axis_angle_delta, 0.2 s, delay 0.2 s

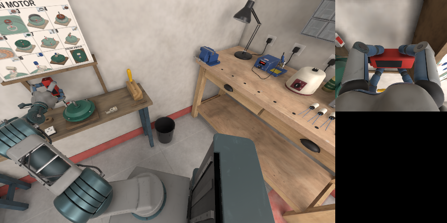R 760 -382 223, 45 -89 -3, -62 -34 70, 57, tips 0 -38 156, 39 0 157, 0 38 156, -40 0 157. Base. Head -78 48. Camera -45 87 701, 14 -66 -74, -98 -21 0

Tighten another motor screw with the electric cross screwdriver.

position: 0.1 -0.1 -0.8; rotation: 0.54 0.84 -0.04 0.3; gripper: 4.2; thumb: 0.0 2.8 -1.2; index: -4.6 -0.3 -2.7; middle: -0.1 -4.6 -2.9; ring: 4.5 -0.3 -2.3
base: 0.0 0.0 0.0
head: 0.1 0.0
